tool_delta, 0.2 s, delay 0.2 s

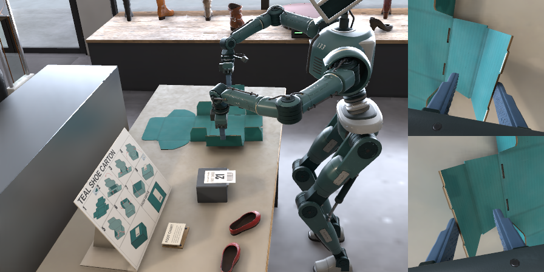R 60 948 2032, -2 97 -26, -10 -26 -96, 50. L 15 948 1594, 3 97 25, -10 25 -96, 51. Base. Camera 1060, -4 52 86, 100 7 0

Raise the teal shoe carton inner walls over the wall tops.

R501576475490500500499 L499424475510500500499 B500500500
